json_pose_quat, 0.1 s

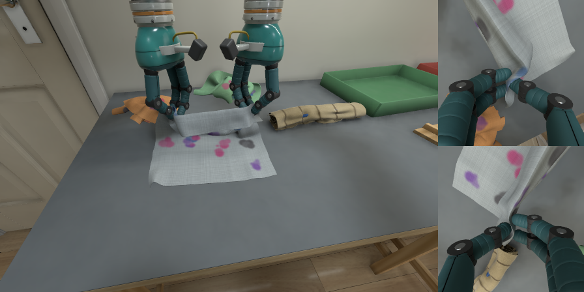R 515 -127 77, -9 0 -100, 81 59 -7, 0, tips 0 -8 143, 12 9 146, -12 9 145. L 517 38 76, -9 -1 -100, -82 57 7, 0, tips 0 5 143, 12 -8 145, -12 -7 145. Base. Head -8 42. Camera 191 -11 270, 74 -10 -67, -14 -99 0
{"right": {"position": [0.515, -0.127, 0.077], "rotation": [0.039, -0.454, -0.890, 0.021], "gripper": 0.000, "thumb": [0.000, -0.008, 0.143], "index": [0.012, 0.009, 0.146], "middle": [-0.012, 0.009, 0.145]}, "left": {"position": [0.517, 0.038, 0.076], "rotation": [0.042, 0.465, -0.884, -0.016], "gripper": 0.000, "thumb": [0.000, 0.005, 0.143], "index": [0.012, -0.008, 0.145], "middle": [-0.012, -0.007, 0.145]}, "base": [0.000, 0.000, 0.000], "head": [-0.138, 0.732]}

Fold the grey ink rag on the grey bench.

{"right": {"position": [0.503, -0.128, 0.074], "rotation": [0.064, -0.453, -0.889, 0.030], "thumb": [0.000, 0.008, 0.135], "index": [0.012, -0.005, 0.139], "middle": [-0.012, -0.003, 0.140]}, "left": {"position": [0.503, 0.038, 0.075], "rotation": [0.063, 0.465, -0.883, -0.031], "thumb": [0.000, -0.008, 0.135], "index": [0.012, 0.005, 0.139], "middle": [-0.012, 0.004, 0.139]}}
